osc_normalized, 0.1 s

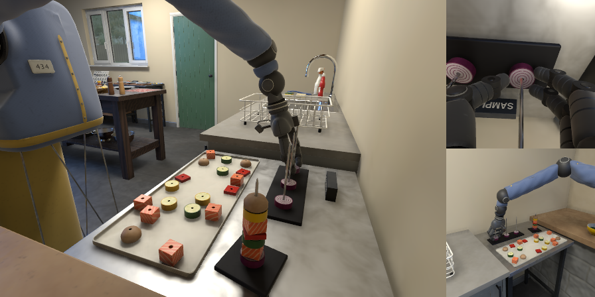R 964 54 42, 33 -4 -94, 12 99 0, 33, tips 0 -28 176, 15 29 178, -15 25 177. Camera 917 -664 340, -24 91 -34, 97 25 1

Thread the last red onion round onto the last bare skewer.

[0.003, -0.001, 0.006, 0.000, 0.000, 0.000, 0.56, 0.000, -0.013, 0.003, 0.000, 0.013, 0.003, 0.000, 0.009, 0.001]
